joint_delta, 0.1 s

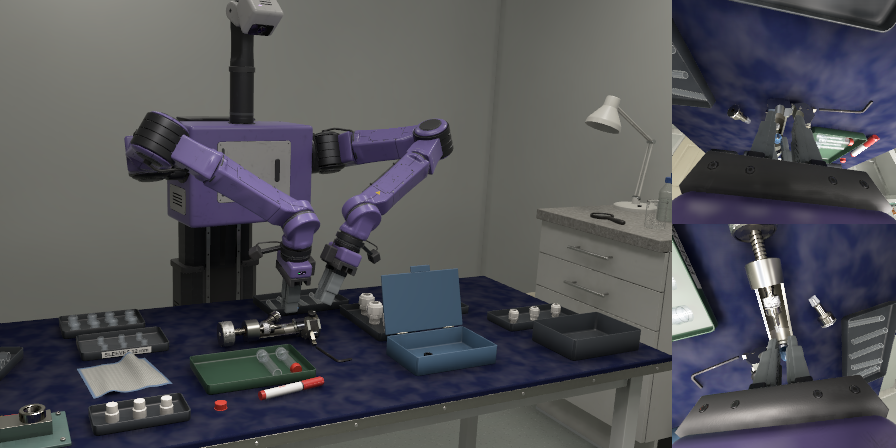R joints 107 18 56 109 -47 -68 11, 359 -23 80, -23 5 -97, -96 13 24, 13. L joints 108 44 52 125 -69 -45 -19, 371 62 91, -6 -42 -91, 99 -16 1, 25. Torso joints 733. Base. Camera 1720 -790 581, -82 53 -20, 54 84 4

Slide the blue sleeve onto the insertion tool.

R500500501500501500500497 L500489494500490503522500 B500500500
